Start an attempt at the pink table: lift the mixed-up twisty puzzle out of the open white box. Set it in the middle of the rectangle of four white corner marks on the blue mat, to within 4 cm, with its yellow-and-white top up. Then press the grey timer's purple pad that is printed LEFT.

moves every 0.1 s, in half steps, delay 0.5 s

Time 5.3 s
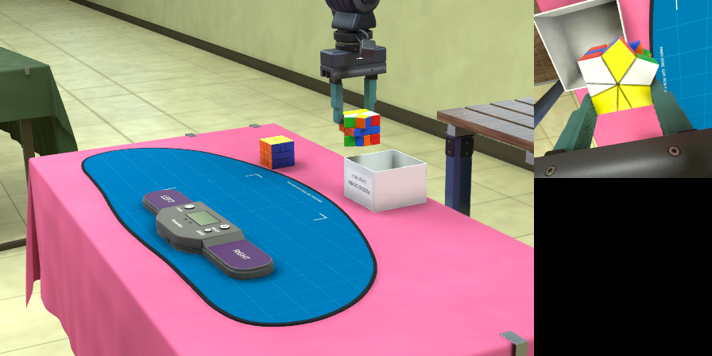C517 R533592645501600500409501458054e611450699

R378522504
R385536504
R402560503
R425574504
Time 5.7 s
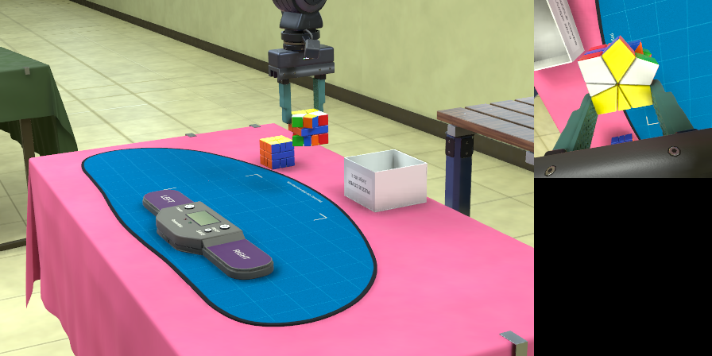C517 R510592646501600500409501459054e598460700

R454576502
R478560501
R494534499
hold
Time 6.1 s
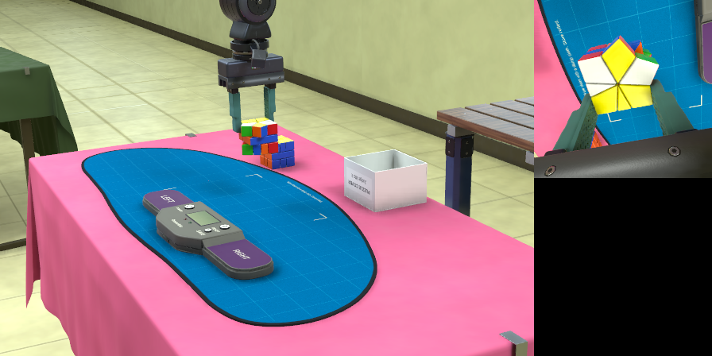C517 R487597647501600500409501459054e585475698

hold
hold
hold
R500518500
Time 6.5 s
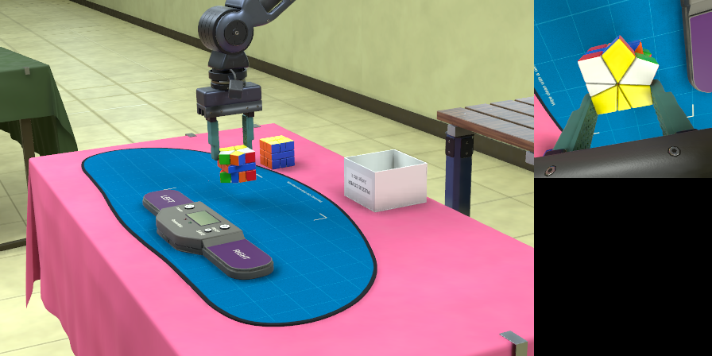C517 R479610647500600500409500459054e577488696

R500534500
R500542500
R500532500
R501526502
R501520502
